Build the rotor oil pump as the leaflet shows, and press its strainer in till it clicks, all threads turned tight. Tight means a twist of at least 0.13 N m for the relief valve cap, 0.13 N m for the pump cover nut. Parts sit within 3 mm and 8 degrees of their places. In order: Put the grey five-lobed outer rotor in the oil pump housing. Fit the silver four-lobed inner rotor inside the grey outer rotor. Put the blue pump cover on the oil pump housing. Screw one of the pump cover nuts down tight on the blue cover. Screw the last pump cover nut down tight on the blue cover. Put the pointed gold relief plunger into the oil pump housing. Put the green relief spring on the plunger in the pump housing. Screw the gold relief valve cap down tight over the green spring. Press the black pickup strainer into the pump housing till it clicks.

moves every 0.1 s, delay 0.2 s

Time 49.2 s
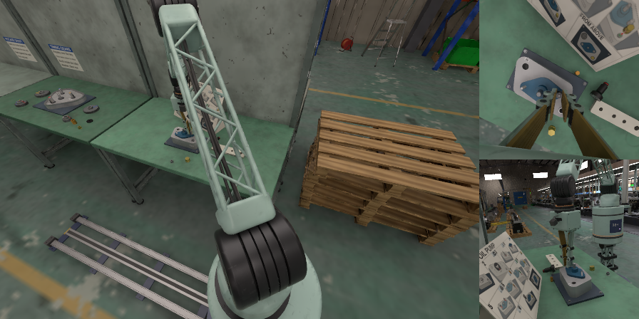C546 R421690498501600500600499498014e453526417

R500501499500541500500
R500501499500541500500
R500501499500541501500
R500501499500541501500
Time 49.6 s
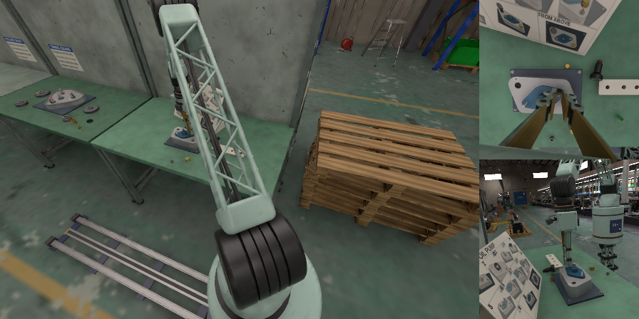C546 R421690498500600500578500437014e453526417

R500501500499541500500
R500501500499541500500
R500501499500541500500
R500501499500540500500
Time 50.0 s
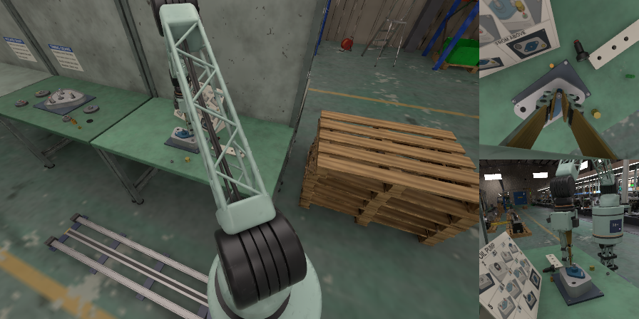C546 R421690498500600500534500406014e453526417

R500501500500539500500
R500501500500539500500
R499501500500539500500
R500501500500539501500
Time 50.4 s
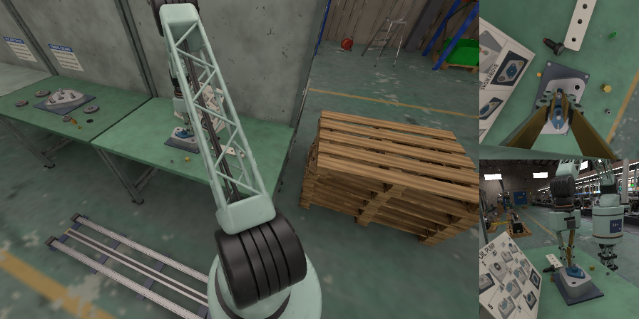C546 R421690498500600500473500404014e453525417

R500501500500539501500
R500501500499539500500
R499501500499539500500
R500501500500539500500
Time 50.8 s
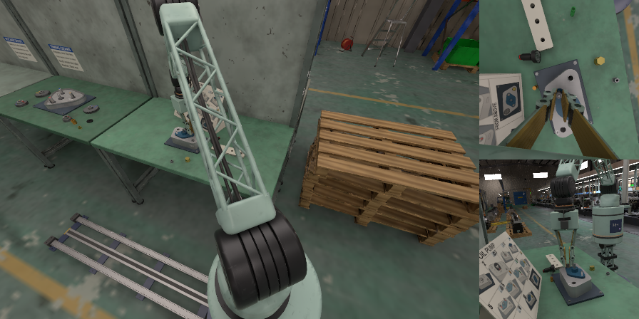C546 R421690498499600501423500436014e453525416

R500501500500539500500
R500501500500539500500
R500501500500539501500
R500501500500539500500
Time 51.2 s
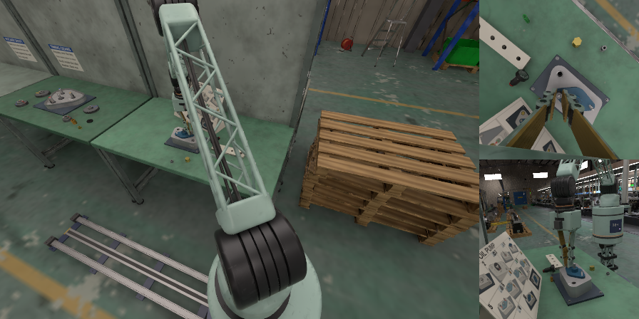C546 R421690497500600500400500498014e453525416

R500501501500539500500
R500501500500539500500
R500501500500539500500
R500501500500539500500
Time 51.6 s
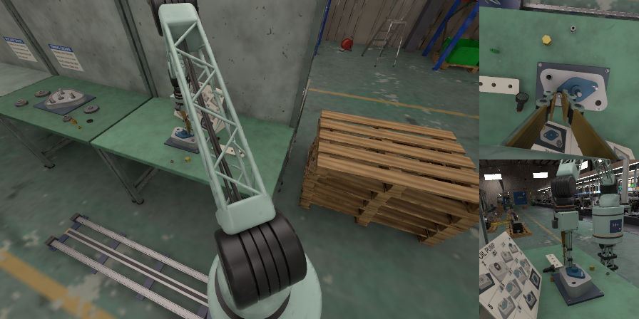C546 R421690498500600501413500549014e453525416

R500501500500539501500
R500501500500539500500
R500501500500539500500
R500501500500539500500
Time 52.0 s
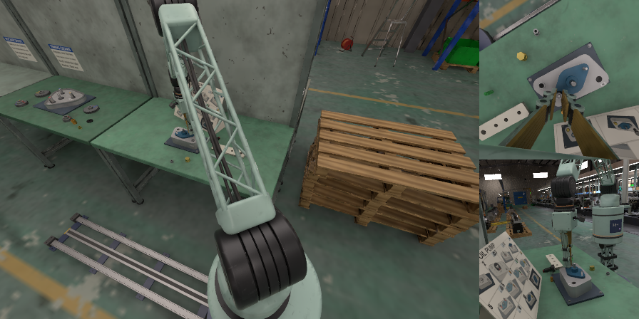C546 R421690498500600500455500589014e453525416

R501501500500539500500
R501501500500539500500
R501501500500539500500
R500501500500540500500
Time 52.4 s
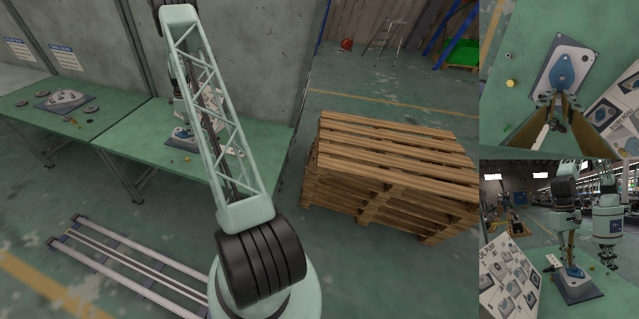C546 R421690498501600500514500599014e453526417

R501501500500541500500
R501501500500539500510
R501501500500525500508
R500501500500509500500
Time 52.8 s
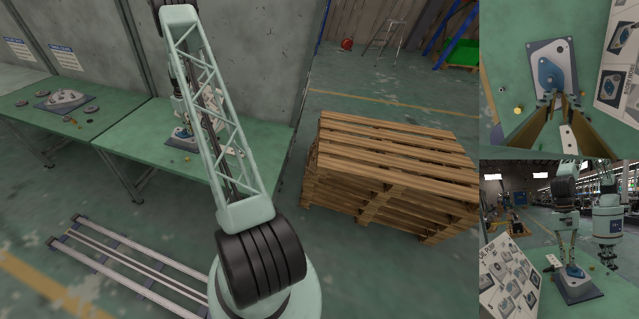C546 R421690498501600500568500573014e453526417

hold
R500500500500498500500
R500500500500484500500
R500500500500468500500
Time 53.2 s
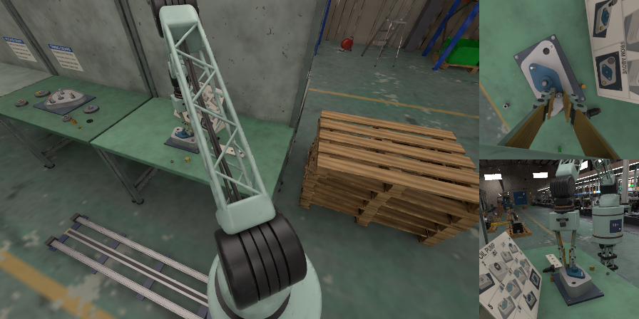C546 R421690498500600500583500556022e453526417

R500500500500461500500
R500500500500459500500
R500500500500459500500
R500500500500459500500
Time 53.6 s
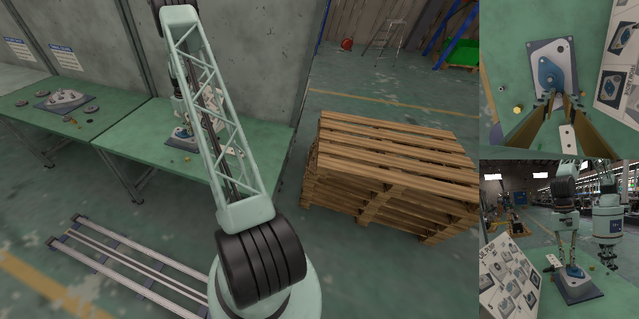C546 R421690498501600500555500583022e453526417

R500500500500460500500
R500500500500460500500
R500499500500459500500
R500499500500459500500
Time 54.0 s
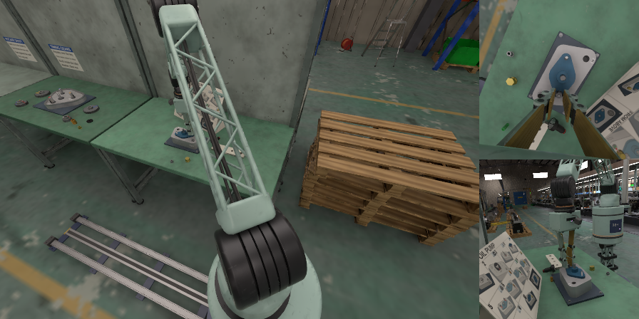C546 R421690498501600500496500600022e453526417

R500500500500460500500
R500500500500460500500
R500500500500460500500
R500500500500459500500
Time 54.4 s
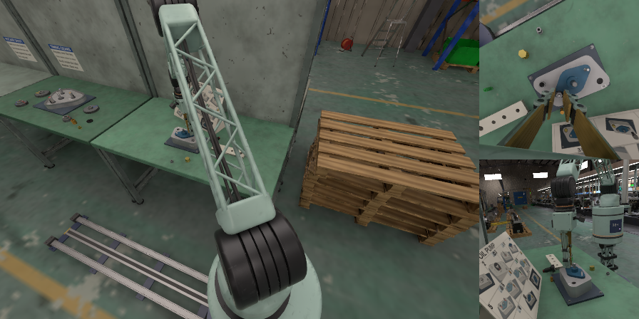C546 R421690498500600501432500574022e453526416

R500500500500459500500
R500500500500460500500
R500500500500460500500
R500500500500460500500
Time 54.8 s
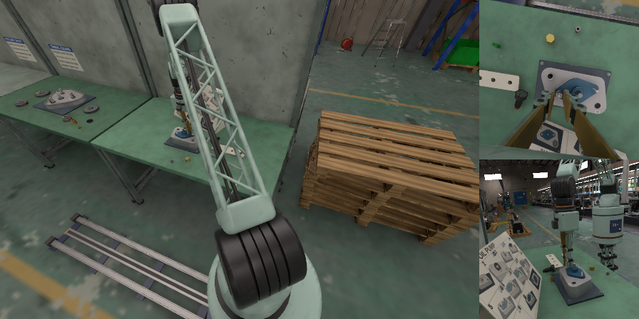C546 R421690498500600501402500520022e453525416

R500500500500460500500
R500499500500460500500
R500500500500459500500
R500500500500459500500
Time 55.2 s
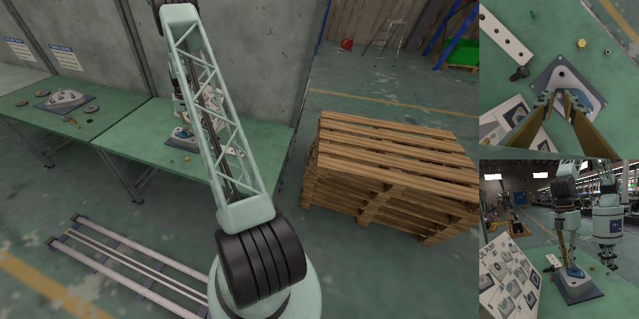C546 R421690498500600501406500467022e453525417

R500500500500460500500
R500500500500460500500
R500500500500459500500
R500500500500459500500
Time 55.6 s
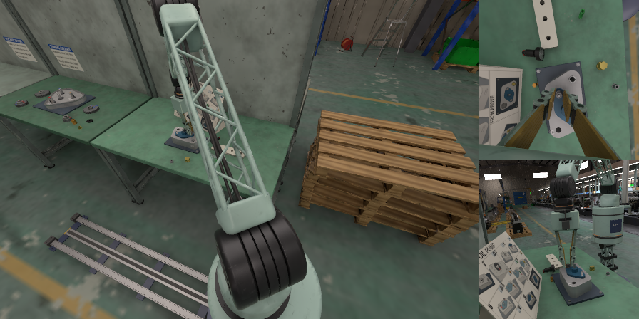C546 R421690498499600500449500414022e453526417

R500500500500460500500
R500500500500460500500
R500500500500459500500
R500500500500459500500
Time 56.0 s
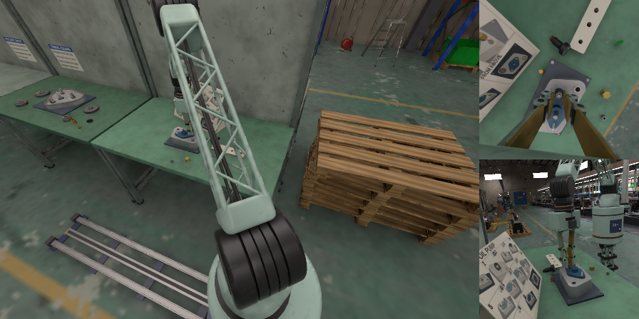C546 R421690498499600500502500400022e453526417

R500500500500460500500
R500500500500460500500
R500500500500460500500
R500500500500466500500
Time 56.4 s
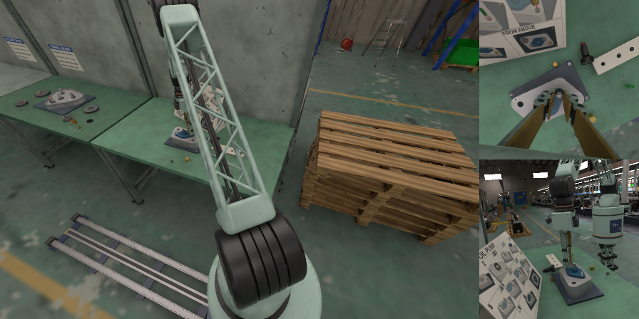C546 R421690498500600499560500420022e453526417

R500501500500482500500
hold
hold
R501499500500500500478
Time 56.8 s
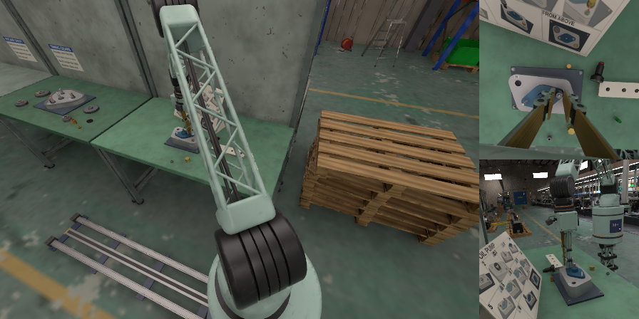C546 R421690498500600499590500456022e453526417

hold
R500500500
hold
hold
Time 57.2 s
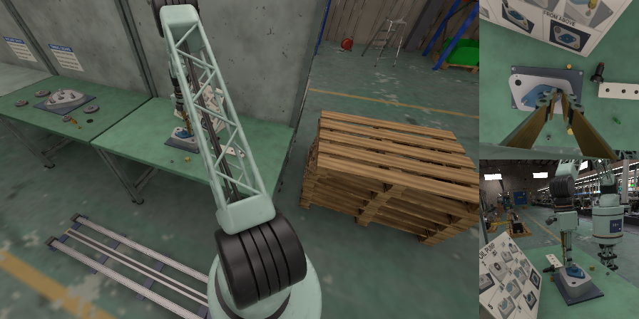C546 R421690498500600499590500456014e453526417

hold
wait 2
R500501499500518500500
R500501499500535500500
R500501499500541500500
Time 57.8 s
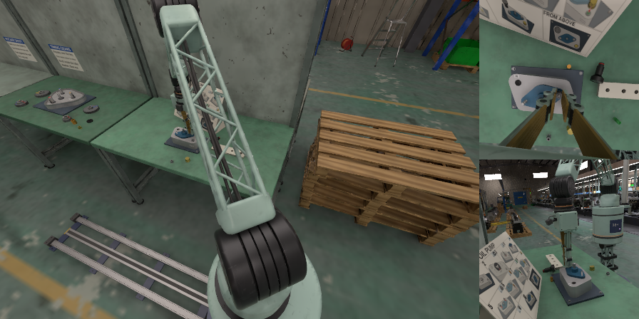C546 R421690498500600499588500453014e453526417

R500501500500541500500
R500501500500541500500
R500501500500541500500
R500501500500541500500
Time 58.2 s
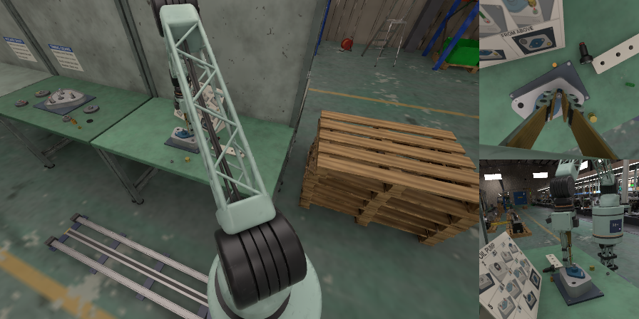C546 R421690498500600500545500411014e453526417

R500501500500541500500
R500501500500540500500
R499501500500540500500
R500501500500541500500
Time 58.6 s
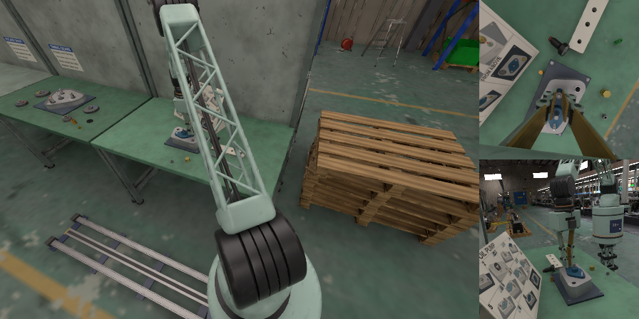C546 R421690498500600500484500401014e453526417

R500501500500541500500
R500501500500541500500
R500501500500541500500
R500501500500540500500
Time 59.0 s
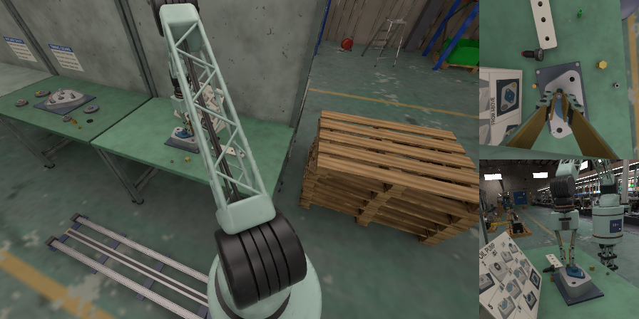C546 R421690498500600500429500429014e453526417

R500501500500539500500
R500501500500539500500
R500501500500539500500
R500501500500539500500
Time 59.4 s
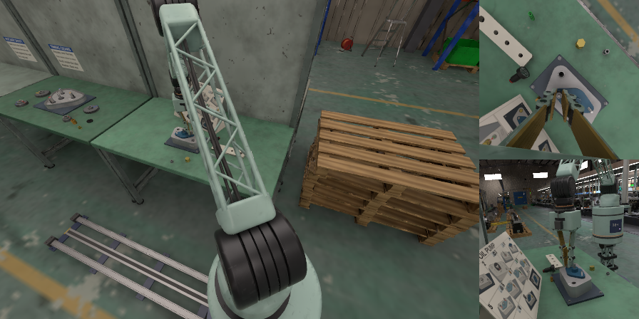C546 R421690498500600500401500483014e453525417

R500501500500539500500
R500501501500539500500
R500501500500538500500
R500501500500538500500
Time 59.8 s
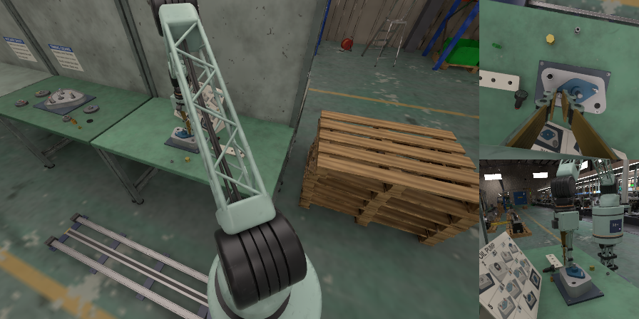C546 R421690498500600501409500542014e453525416

R500501500500539500500
R501501500500540500500
R501501500500541500500
R501501500500541500500
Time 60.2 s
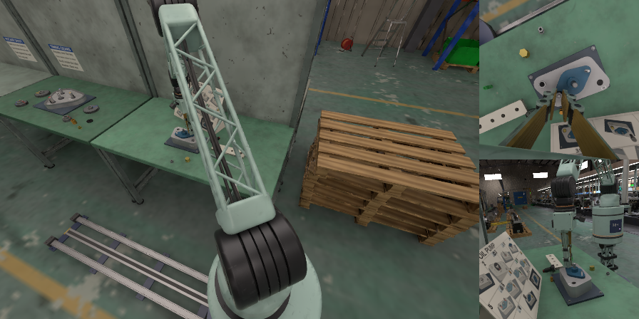C546 R421690498500600501448500586014e453526416

R501501500500540500500
R501501500500540500500
R501501500500541500500
R501501500500541500500
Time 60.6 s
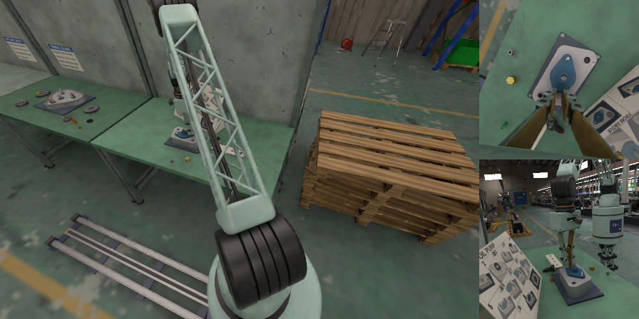C546 R421690498501600500508500600014e453526417

R501501500500541500500
R501501500500540500500
R501501500500537500510
R501501500500524500508
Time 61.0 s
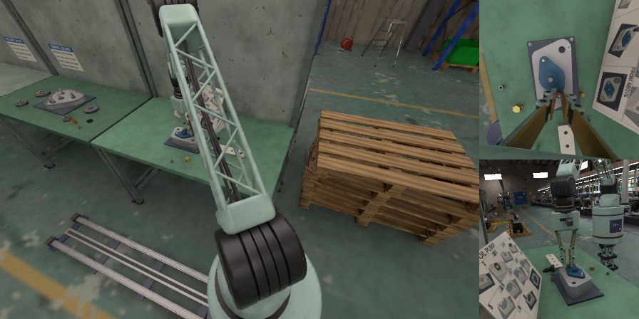C546 R421690498500600500571500571014e453526417

hold
hold
R499499500500496500500
R499499500500482500500
